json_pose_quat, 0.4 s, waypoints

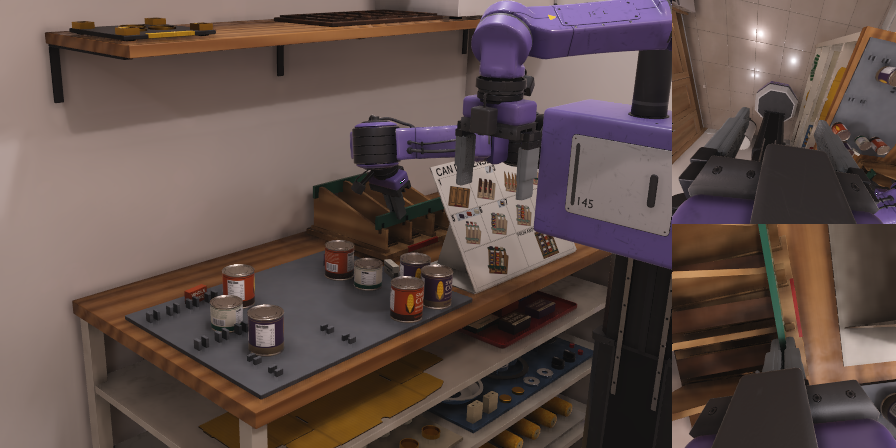R -28 -649 987, -41 0 -91, -1 100 0, 8. L 489 -17 1288, 0 0 -100, 0 -100 0, 94. Base. Camera 1445 635 1599, -66 -68 -31, -72 70 1
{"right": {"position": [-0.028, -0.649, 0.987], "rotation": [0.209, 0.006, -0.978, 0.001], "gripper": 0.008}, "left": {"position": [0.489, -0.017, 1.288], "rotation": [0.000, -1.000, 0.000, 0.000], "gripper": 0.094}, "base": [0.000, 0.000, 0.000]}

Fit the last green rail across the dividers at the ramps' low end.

{"right": {"position": [-0.028, -0.650, 0.963], "gripper": 0.000}}
